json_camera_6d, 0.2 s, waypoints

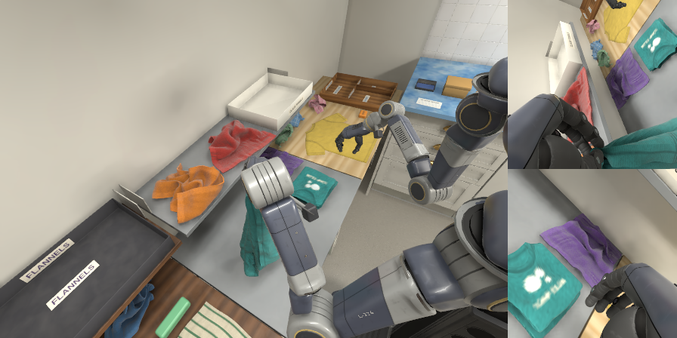R 407 -83 1083, 8 69 71, -92 -23 32, 40, tips 15 19 124, 21 74 125, 4 75 125, -13 75 122, -28 77 109. L 1 55 628, -38 49 79, -41 67 -62, 0, tips 15 -44 122, 21 -57 125, 4 -54 124, -13 -51 122, -27 -53 109. Base. Camera 978, -8 -70 -71
{"right": {"position": [0.407, -0.083, 1.083], "rotation": [-0.389, 0.681, -0.620, -0.918, -0.230, 0.323], "gripper": 0.040, "thumb": [0.015, 0.019, 0.124], "index": [0.021, 0.074, 0.125], "middle": [0.004, 0.075, 0.125], "ring": [-0.013, 0.075, 0.122], "little": [-0.028, 0.077, 0.109]}, "left": {"position": [0.001, 0.055, 0.628], "rotation": [0.825, 0.562, 0.055, -0.414, 0.669, -0.617], "gripper": 0.000, "thumb": [0.015, -0.044, 0.122], "index": [0.021, -0.057, 0.125], "middle": [0.004, -0.054, 0.124], "ring": [-0.013, -0.051, 0.122], "little": [-0.027, -0.053, 0.109]}, "base": [0.000, 0.000, 0.000]}

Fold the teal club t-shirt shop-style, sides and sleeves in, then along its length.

{"right": {"position": [0.407, -0.082, 1.083], "rotation": [-0.388, 0.681, -0.621, -0.918, -0.229, 0.324], "gripper": 0.038, "thumb": [0.015, 0.019, 0.124], "index": [0.021, 0.074, 0.125], "middle": [0.004, 0.074, 0.125], "ring": [-0.013, 0.076, 0.122], "little": [-0.027, 0.077, 0.109]}, "left": {"position": [0.001, 0.055, 0.628], "rotation": [0.825, 0.562, 0.056, -0.414, 0.670, -0.617], "gripper": 0.000, "thumb": [0.017, -0.052, 0.118], "index": [0.020, -0.048, 0.122], "middle": [0.004, -0.054, 0.123], "ring": [-0.013, -0.051, 0.122], "little": [-0.027, -0.053, 0.109]}, "base": [0.000, 0.000, 0.000]}
